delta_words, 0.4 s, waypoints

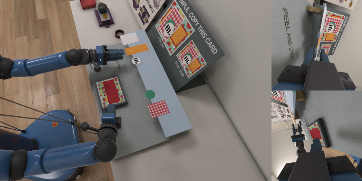R -85 685 252, -2 53 85, 1 85 -53, 0. L -56 675 534, 95 19 25, 19 -98 4, 27. Base. Camera 1630, 3 90 44, 100 -3 0

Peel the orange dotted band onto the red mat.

R right 0 L right 3 up 1 away 11 ccw 4 tipright 2 B500500500
